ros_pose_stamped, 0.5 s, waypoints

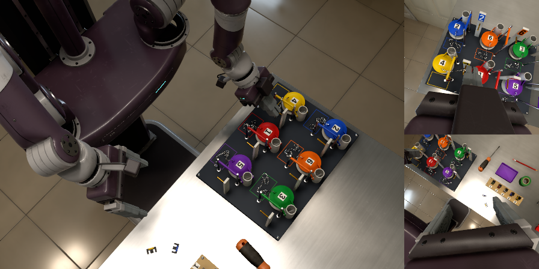R 324 -158 301, 33 28 -90, 69 -73 3, 94. L 380 243 98, 62 11 -77, 16 -99 -1, 2. Base. Camera 616 -226 1121, -30 27 -92, 76 65 -6
right_pose: {position: {x: 0.3239, y: -0.1583, z: 0.3009}, orientation: {x: -0.905, y: -0.362, z: -0.211, w: 0.069}}
right_gripper: {position: 0.0940}
left_pose: {position: {x: 0.3801, y: 0.2429, z: 0.0980}, orientation: {x: -0.939, y: -0.074, z: -0.335, w: 0.030}}
left_gripper: {position: 0.0022}
base: {forward: 0.0000, left: 0.0000, turn_left: 0.000}

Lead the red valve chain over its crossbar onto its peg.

right_pose: {position: {x: 0.3238, y: -0.1581, z: 0.3009}, orientation: {x: -0.905, y: -0.362, z: -0.211, w: 0.069}}
left_pose: {position: {x: 0.3801, y: 0.2431, z: 0.0971}, orientation: {x: -0.939, y: -0.074, z: -0.335, w: 0.030}}
left_gripper: {position: 0.0142}
